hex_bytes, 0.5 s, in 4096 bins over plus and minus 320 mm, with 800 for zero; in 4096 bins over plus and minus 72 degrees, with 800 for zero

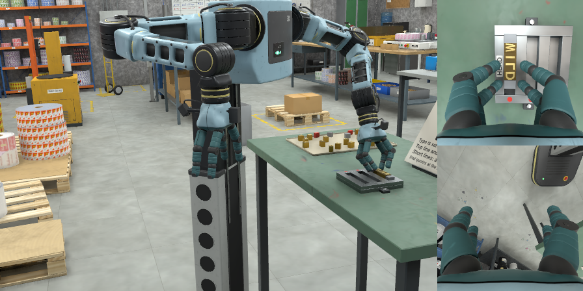R -13 299 1000, 0 100 0, 46 0 89, 112, tips 19 -66 131, 19 66 131, -19 66 131, -19 -66 131. L 478 462 1446, 11 91 -41, -97 1 -26, 29, tips 19 22 131, 19 -22 131, -19 -21 131, -19 21 131. Base. Camera 1369, -1 25 97, 100 4 0

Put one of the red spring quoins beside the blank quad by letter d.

8008008008008008000008008008008008008008008008008008008007D97DE6F98067FD7EABD7800800800800800800800800800800800800800800800
